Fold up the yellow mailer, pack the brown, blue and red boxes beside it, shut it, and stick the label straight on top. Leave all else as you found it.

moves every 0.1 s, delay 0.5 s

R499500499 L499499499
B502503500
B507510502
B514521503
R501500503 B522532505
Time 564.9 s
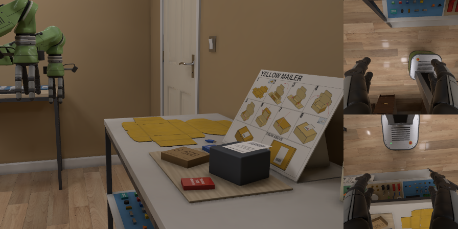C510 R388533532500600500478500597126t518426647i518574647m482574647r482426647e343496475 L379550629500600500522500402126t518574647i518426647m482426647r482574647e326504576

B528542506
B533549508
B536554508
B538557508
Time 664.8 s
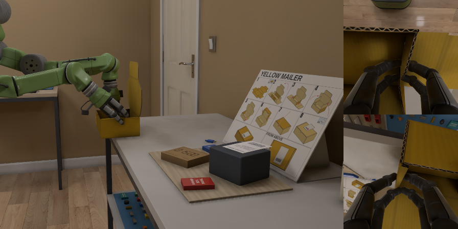C510 R453564591569570519460516590005t518486646i518507644m482506646r482495646e349525533 L438577640508600502472500596000t520509644i518496640m482494641r482507641e357515631

R498512498t500506498i500494498m500492497r500507497 Lt500491496i500508497m500511495r500489495
R498507498t500501500i500499500m500499500r500501500 L500501500t500498499i500502499m500502499r500498499
R499504498t500499500i500501500m500501500r500499500 L500500500t500501500i500499500m500499500r500501500
R499501498t500499500i500502500m500501500r500499500 L500499500t500501500i500499500m500499500r500501500
R499498498t500499499i500502500m500501499r500498500 L500497500t500501499i500498500m500498500r500502500
R499493498t500498499i500503500m500502499r500496500 L499494500t500502499i500498500m500498500r500502500
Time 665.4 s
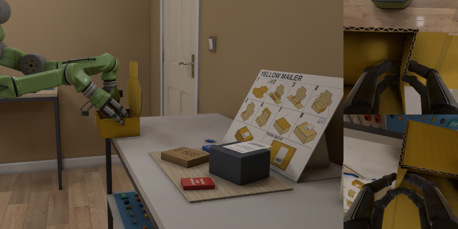C510 R453565591570569519460516590005t518486646i518507644m482506646r482495645e349525533 L438577640508600502472500596000t520509644i518496640m482494641r482507641e357515631

R499481499t500493500i500508501m500510500r500487501 L499487500t500510500i500489503m500489502r500510502
R498472501499498500500t500487500i500515501m500517500r500481501 L499481500t499517501i500480505m500482504r500519504
R497476507493487505500i500516502m500517501r500482501 L498474500t499520502i500474506m500476505r500524505
R496487512487475510500t500495500 L497471502t499520502i500474504m500475504r500525504
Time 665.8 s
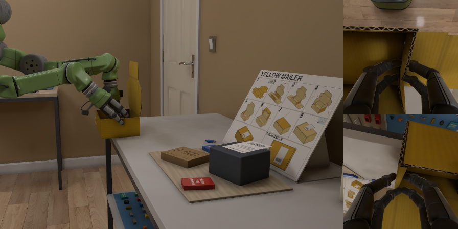C510 R453564591568571518459516590009t518484647i518509645m482509647r482495645e349525533 L438577640507600502472500596002t520512645i518494640m482492641r482509641e357515631

R496494517483467513500r500494500 L497466503t500519501i500476502m500477502r500523502
R495497518481465513500i500503500 L495467506t500519500i500478500m500478500r500522500
R495497519481465514500 L488477515496500500500t500519500i500479500m500479500r500521500
R495498519481465514500 L480491525492500500500t500519500i500480500m500480500r500520500
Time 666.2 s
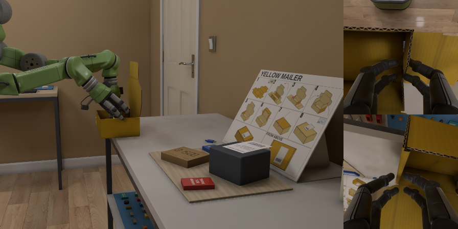C510 R453557591567571519457517589028t518474647i518519646m482519646r482481646e350522534 L438571640507600502472500596027t519524645i518481644m482479644r482521644e357513631

R495501520481464514500 L475501532490500500500t500517500i500480500m500481500r500519500
R494505520481465514500 L474504535489501499500t500515499i500484499m500484499r500515499
R494508520481465514500 L474505535489501499500m500491499r500508499
R495510519482467513500 L475505534489501500500t500505500i500497500
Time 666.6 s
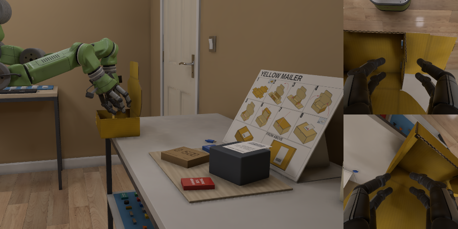C510 R451555598543587525420524555039t518472647i518527647m482528647r482472646e363516542 L436558642508600502472501596080t519548647i518452647m482452647r482549647e355508632

R496519513487476509500 L475505534490501500500
R498529507493487505500 L475505533490501500500
R498537501498495502500 L475505532491500500500
R499538499 L477506531492500500500
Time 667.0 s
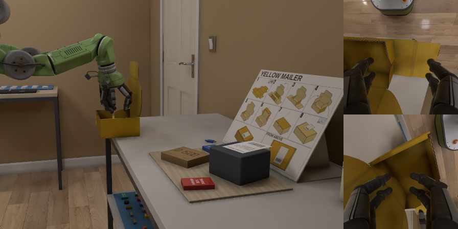C510 R448557605514598514401514504040t518472647i518528646m482528647r482472646e379508555 L427558654509599487473515595125t519570647i518429646m482428647r482572647e348509638

R499531498 L482510529
R500522499 L486512528
R500515499 L488514527
R499513499 L488514527
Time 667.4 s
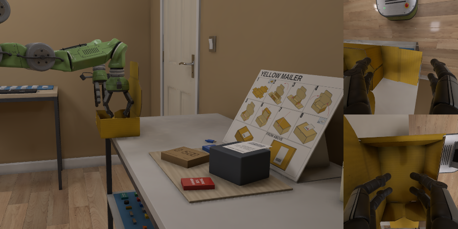C510 R447566610500600500404499473040t518472647i518528646m482528647r482472646e386506562 L417561668509596472474529592126t519573647i518427647m482427646r482573646e346508645

R498510499 L488514526
L489514526
L492516523
Ri500499501 L494519519
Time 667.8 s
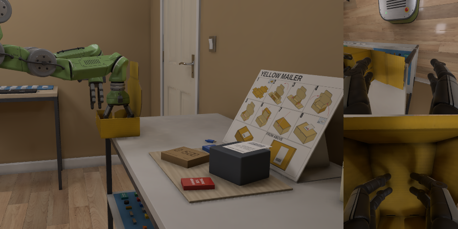C510 R447578610500600500404500473040t518472647i518528646m482528647r482472646e386510562 L410565681509594467474534590126t519573647i518427647m482427646r482573646e346509651

Rr500499501 L496522510
R498510498 L498524503
Rt501500500 L500525498
L501525498
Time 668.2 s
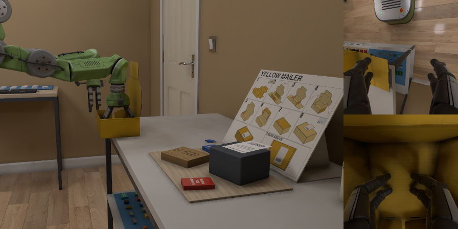C510 R447578610500600500404500473041t518472646i518529646m482528646r482472646e387510563 L405571691509594467474535590126t519573647i518427647m482427646r482573646e347511657

L502525497
Ri500498501m500499501r500498501 L502525496
Rt500499501i500498502 L502521494
L502516493
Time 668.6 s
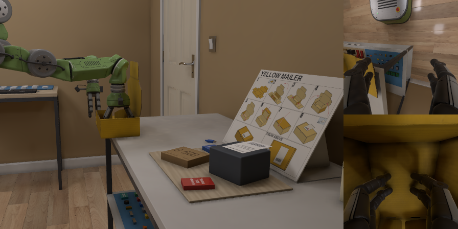C510 R447578610500600500404500473041t518472646i518529646m482529646r482473646e387510563 L404580695509594467474534590126t519573647i518427647m482427646r482573646e348515658

Ri500497502 L502508491
Rt499499500m500499501 L502500490500500500500
L503489492e497501494
Rr500498501 L502482495e498499496
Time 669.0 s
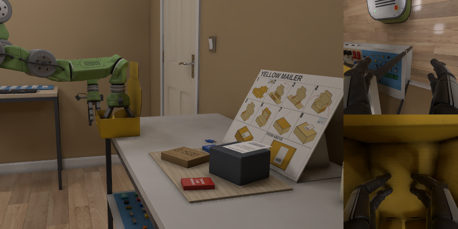C510 R447578610500600500404500473041t519472646i518529646m482529646r482473646e387510563 L404591694509594467474534590126t519573647i518427647m482427646r482573646e348519658

L502478496
L502476495
Rt500501500r500497501 L502476493
L502476492
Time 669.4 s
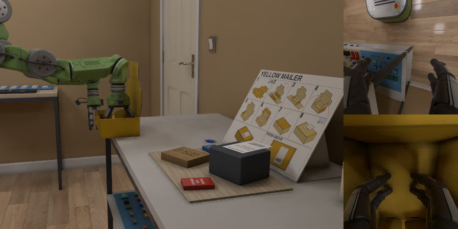C510 R447578610500600500404500473040t519472647i518528647m482528647r482472647e387510563 L405593691509594467474534590126t519573647i518427647m482427646r482573646e348520656

L502484495
Ri500497501
hold
hold
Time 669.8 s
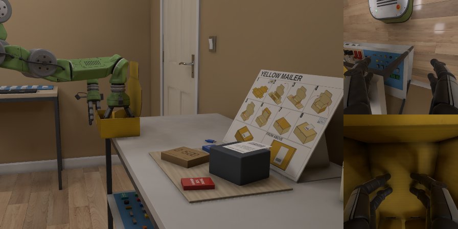C510 R447578610500600500404500473041t518471647i518528647m482528647r482472647e387510563 L406584689509594468474534591126t519573647i518427647m482427647r482573646e347518654

Ri500498500
hold
L500500498m500499500
hold
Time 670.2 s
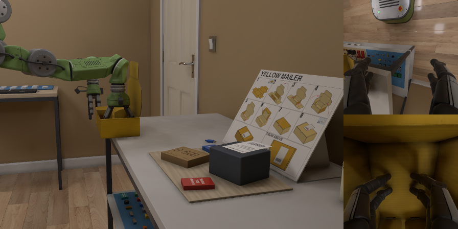C510 R447578610500600500404500473040t518472647i518528647m482528647r482472647e387510563 L406579688509594467474534591126t519573647i518427647m482428647r482573646e346516654

hold
hold
R499510499499500502500t501499500 L503491494t500494500i500505500m500504500r500494500
R499509499498500505500i500497501m500501500r500496501 L505482489t500489500i500511500m500510499r500488500
R499508499498501507500m500500499r500496501 L506477486t500489500i500511500m500510499r500488500
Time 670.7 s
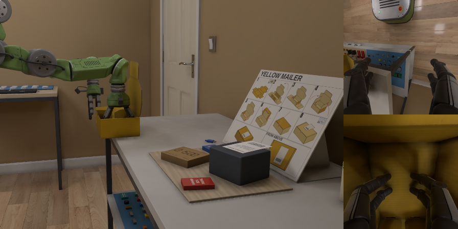C510 R447578610500600500404500473040t518472647i518528647m482528647r482472647e387510563 L406579687509594467474534590126t519573647i518427647m482428647r482573646e346516653

R498508498498501508500i500499500 L506478486t500491500i500511500m500509499r500489500
R498507498497500509500t500497501i500502499r500494502 L506479485t500494500i500511500m500510500r500488500
R498507497497500509500 L507480484t500495500i500511500m500511500r500488500
Rt500496501r500493502 L512481484t500495500i500511500m500511500r500488500
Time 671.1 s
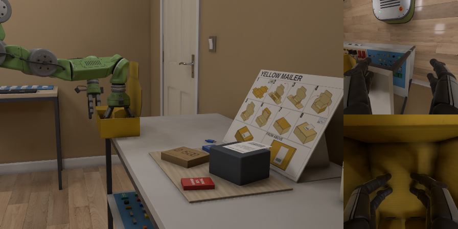C510 R447578610497600499404497472038t519474646i518527647m482528647r482473646e389509564 L407575685509594467474534591119t519567647i518433647m482433648r482567647e346515652

L516482484t500493500i500511500m500510500r500488500
L519483483t500492500i500511500m500511500r500488500
Rt500496502m500500501 L519484483t500491500i500511500m500511500r500488500
Rt500495502r500493503 L519486482t500491500i500512500m500511500r500488500
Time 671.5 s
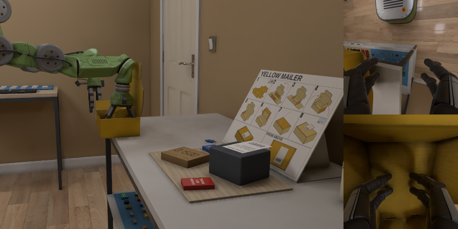C510 R448578611488599497404488473037t519474646i518527647m482528646r482474646e394505567 L409567680510594468474534591095t519557647i518447647m482448647r482552647e346511649

Rr500492502 L520487482t500491500i500506500m500505500r500495500
Rr500492503 L519490481t500491500i500505500m500506500r500495500
Rt499494502 L520490480t500489500i500503500
Rr500491503 L520492479t500497499i500507499m500507498r500493499
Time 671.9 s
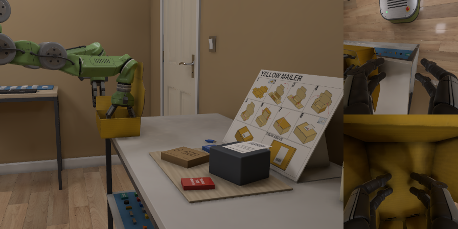C510 R448578611487599497405487473039t519474646i518528646m482528646r482473646e395504567 L416560673509594467474534591072t519548647i518460647m482461647r482539647e349507648

L520493479t500485496i500523493m500524492r500476493
R496510497500500498500t499494502 L520495479t500474491i500537484m500538484r500462484
R495511497501500494500t499493502r500490502 L519496480t500473491i500532485
R495512497502500492500 L514496480t500507503i500478506m500481506r500519506
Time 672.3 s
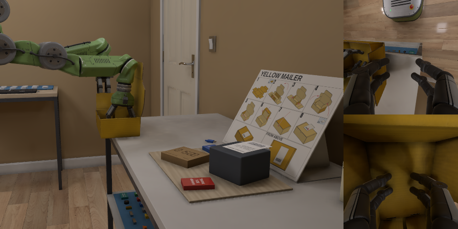C510 R448577611487599497405487473039t519473646i518528646m482528647r482473646e395504567 L424555666509594467474534591052t519537647i518469647m482469647r482532647e353505647

R495512497502500493500 L509494481i500468512m500470509r500524508
R496511497501500496500 L505496483i500471510m500466508
Rt500493501r500490502 L505499484m500475503
L505504485t500501500i500497500m500484501
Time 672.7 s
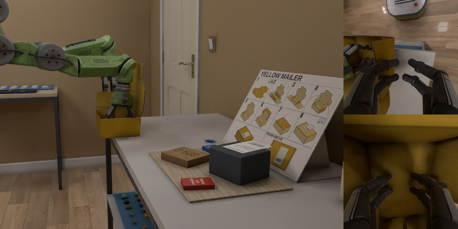C510 R447578611493600498404492473039t518473647i518528646m482528647r482474647e391507565 L432553658509594467474534590000t519513640i518501635m482495638r482506638e358503645

Ri500501501 L505506486m500492500
Rt500497501m500502501 L504507487t500501500m500495500
L504507487m500498500
Rt500498500i500501501 L504508487m500499500
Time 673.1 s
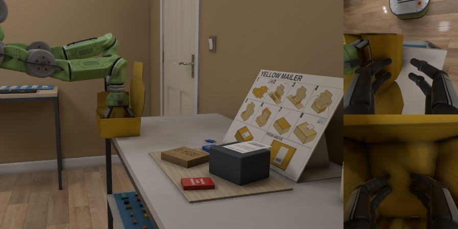C510 R447578610501600501404501473041t518471647i518527646m482527646r482471647e386511563 L435551650509594467474534591043t519529647i518471647m482464647r482528646e359502643

Rt500499500 L503508489m500500501
L503509490m500500501
Rt500501500m500502501 L503509491m500501500
L502510493
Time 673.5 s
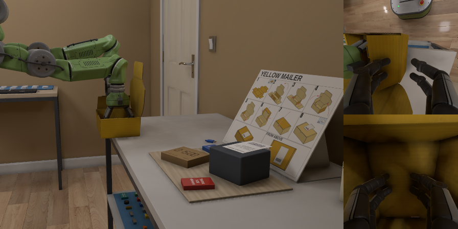C510 R447578610501600500404501473042t518469647i518528646m482527646r482471647e386510563 L436554645509594467474534590044t519530647i518470647m482463647r482529646e359504641

Rt500501500r500492501 L502510494m500501500
Rt501502500 L501510496
Ri500501502m500502501 L501511497
Ri500500501m500500501r500497501 L500515499m500501500
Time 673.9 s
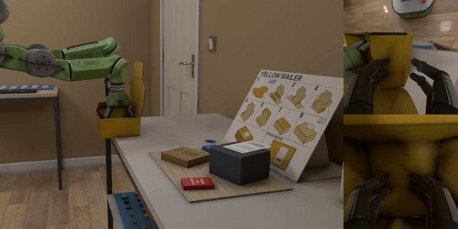C510 R447578610501600500404501473043t518469647i518528646m482527646r482471647e386510563 L437557641509594467474534590044t519530647i518470647m482466647r482529646e359505639

Rt500506498i500494499m500494499r500507499 L500521499m500502500
Rt500509497i500488497m500488497r500514497 L500523500
Rt500510497i500486496m500486496r500516496 L500523499
Rt500497501i500502501m500504501r500502501 L500523500m500502499
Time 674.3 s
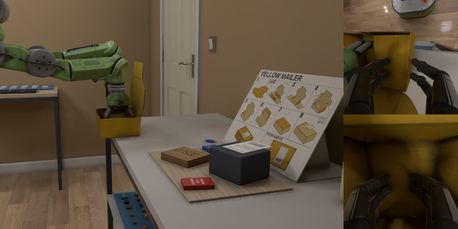C510 R447578611500600500404500472043t519470647i518528646m482528646r482470647e387510563 L438561640509594467475534590044t519530647i518470646m482467647r482529646e359507639

Ri500509503 L499522499
Rt500492503i500512504r500491503 L499514500
Rt499492503i500512503m500511503r500490503 Li500502500m500502500
Rt499492502i500513503m500510502r500490502
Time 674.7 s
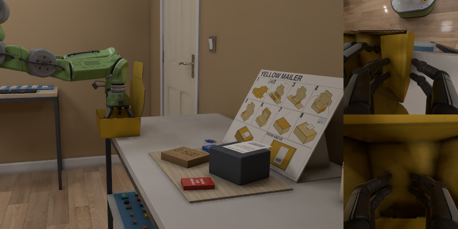C510 R447579611501600501404501473026t519478645i518520644m482519644r482475645e387510563 L438569640509594467474535590045t519530647i518469646m482468647r482529646e359511639

Rt499492502i500513503m500510503r500490503
Rt500492502i500512503m500510503r500490503 Lm500503500
Ri500512503m500510503 L500501500i500502500
Ri500512502r500491501 Lt500497500i500501500m500500501r500498500
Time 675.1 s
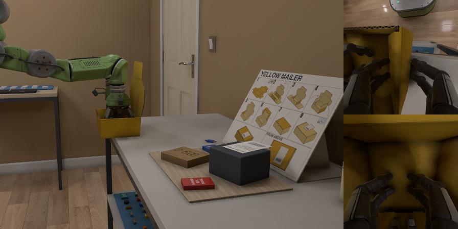C510 R447578611501600500404501473030t519475646i518522645m482523645r482477646e386510563 L438575640509594467475534590045t519530647i518469647m482469646r482529646e359513639

Ri500511502m500509502r500492501 L499500501t500495500i500500501m500499500r500496500
Rt500498500r500492501 L499499501i500499500
Rt500499500 L499499502t500495500r500496500
Rr500495501 L499498502t500495500i500501499r500496500
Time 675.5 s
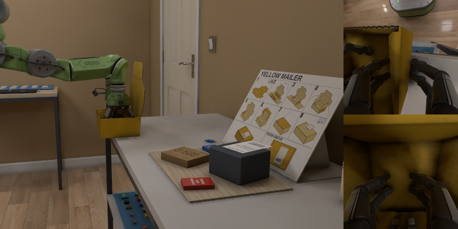C510 R447578611501600500404501473041t518470647i518527646m482527646r482473647e386510563 L438575640509594467475534590045t519530647i518469647m482470646r482529646e359513639

Rt500501500 L499498503t500495500m500501500r500496500
Rr500496501 L499498503t500495500i500501500m500501500r500496500
L499498503t500501500r500496500
Rt500502499i500508502m500509501r500497501 L498497502i500501500m500501500r500496501
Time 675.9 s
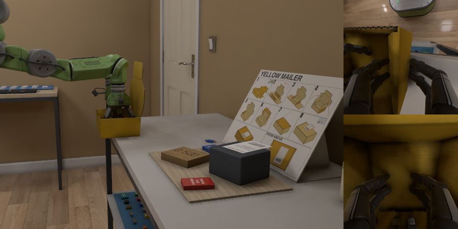C510 R447578611501600500404501473044t518469647i518529646m482528647r482470647e387510563 L438575640509594467474534590042t519525647i518467647m482467647r482526646e358513639

L498497502r500496501
Rt500502499 L499498502m500501499r500495500
Rt500501500r500497501 L499499502i500501500r500494500
Ri500507502m500506501r500498500 Lm500501500r500494500
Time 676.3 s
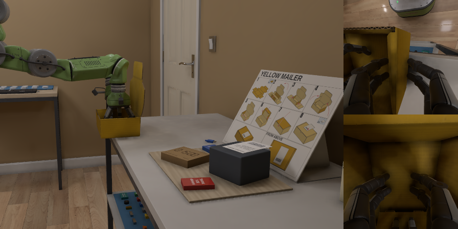C510 R447578611500600500404500473044t518469647i518529646m482528647r482470647e387510563 L437575641509594467474534590039t519521647i518466647m482466647r482521646e358513639

Rm500505501 Lt500499500i500502499m500501500r500498499
L500499500t500489496i500518496m500517497r500485493
Rm500504502r500499501 Lt500479491i500533489m500532490r500472484
Lt500474488i500541484m500541484r500464478
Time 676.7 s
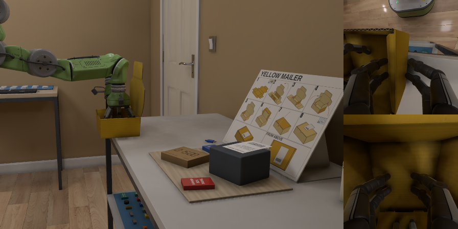C510 R447578611500600500404500473042t518471646i518529646m482530647r482470647e387510563 L437574642509594467474534590043t519523647i518464647m482464647r482517647e358513639

Ri500506503m500503502r500500501 Lt500483492i500531487m500530487
Rr500500501 Li500527489m500526489
Ri500506502m500502501 Li500526489
Ri500506502m500502501r500501500
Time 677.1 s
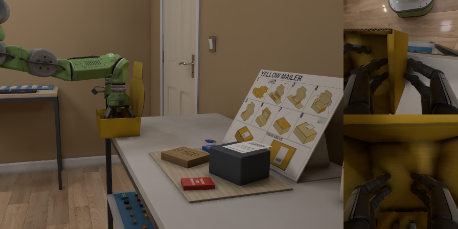C510 R447578611500600500404500473041t518472647i518529646m482530646r482470646e387510563 L437574642509594467474534590022t519513643i518475645m482475645r482512645e358513639

L501498499499501499500
Rm500501501r500502500 L500499499495501498500
L500499500491500497500
Rr500503500
Ri500505501m500500501
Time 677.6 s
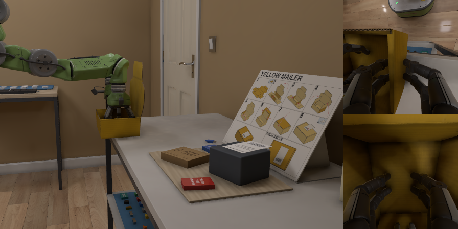C510 R447578611500600500404500473041t518472647i518529647m482530647r482470647e387510563 L437574642509594467474534591017t519511642i518478644m482478644r482511645e358512639

L501499497505501501500m500523490
Rm500499500r500504500 L501500496512501503500i500521491m500521491r500468479
L501501495516500504500m500519492r500468479
L501503495518500505500i500519492
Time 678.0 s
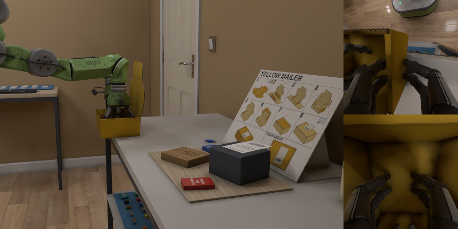C510 R447578611500600500404500473041t518472647i518529647m482530647r482470647e387510563 L437574643511591461475541588013t519509642i518481644m482480644r482510645e358513641

Rm500499500r500505499 L501505495518500505500i500518493m500517493
Rm500498500 L501506496517500505500i500517494m500516494
Rr500506499 L501507496514500504500e505504489
Re498505499 L501508497511501503500t500485492i500515496m500514497e504506491
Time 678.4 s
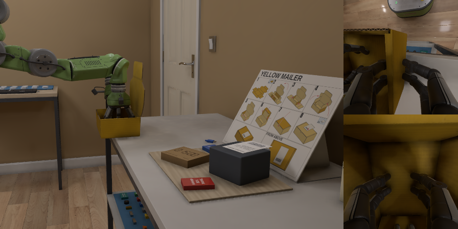C510 R447578611500600500404500473041t518472647i518528647m482530647r482470647e387510563 L437574643507596473474528593010t519509642i518484642m482483642r482510644e358512638

Rm500499501 L500508498507501502500
Rr500501500
Rt500501500i500507502 L500507499501500501500t500485491i500513497m500513497r500467478
Rr500498500
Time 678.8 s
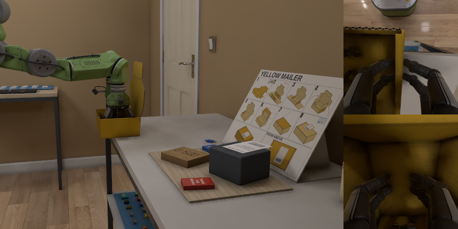C510 R447578610500600500404500473039t518472647i518527646m482528646r482473646e387510563 L437575642501600496473504596009t519510643i518485640m482485640r482510645e361512633

Ri500508502r500497500 Lt499481488i500519494m500519493r500463472
L500504499499500500500t499477485i500524490m500524490r500459467
L500502499496500499500i500525490m500525490r500458466
Rr500498501 L500499498491501498500t500476485i500529486m500529486r500458466
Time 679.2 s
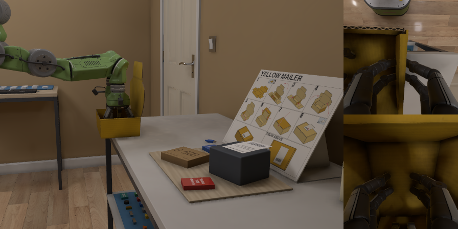C510 R447578610500600500404500473039t518471647i518527646m482528646r482475646e387510563 L437575642500600501473499596009t519510643i518485640m482485641r482510645e361513632

L500497498486501496500r500459467
L500497499484500495500
L500497499484500495500i500531483m500531483r500459466
Rm500498501 L500497498488501496500
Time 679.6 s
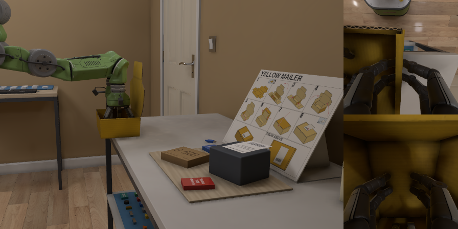C510 R447578610500600500404500472040t518472647i518528646m482528646r482473646e387510563 L437575643500600499472501596003t518506640i518487641m482486641r482505642e361513633

Rr500497501 L500497497492501497500t500478486i500533481m500533481
hold
Rt500499500i500505502
Rr500496501 L501498495505501501500i500534479m500534479
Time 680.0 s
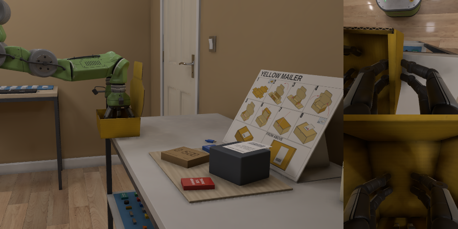C510 R447578610500600500404499472040t518473646i518529646m482529646r482473646e387510563 L437575643506598479473522594003t518505641i518486643m482485643r482504643e359513637

L501499494511501503500
Rm500498501 L501501494515500504500
L501503494516500505500
Rm500498501r500496501 L501504494516500505500
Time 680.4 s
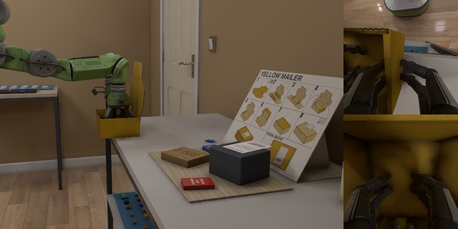C510 R447578610500600500404499472040t518473646i518529647m482529647r482473646e387510563 L437575643508596473474528592003t518504641i518485644m482485644r482504643e358513638

L501505495514501504500i500532481m500532481
L501505496509501502500
Rm500499501 Lt501477484i500531483m500531483
Rr500497502
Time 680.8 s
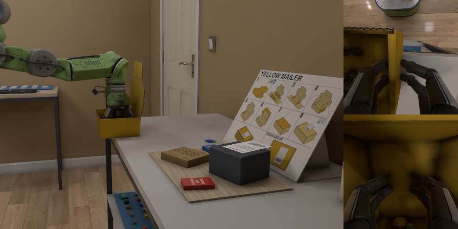C510 R447578610500600500404500472040t518472646i518528647m482528647r482472646e387510563 L437575643502600492473509596003t518505641i518486643m482485643r482504643e360513634

hold
R498509498t500497500i500510501m500503501r500493501 Lt500479486i500528486m500528486r500461469
R499501497500502500500t500496500i500512501m500505501r500491501 L501504497499500500500t500484490i500520492m500520492r500467477
R499491496r500490501 L502501497497501500500t500490494i500511497m500511497r500474484
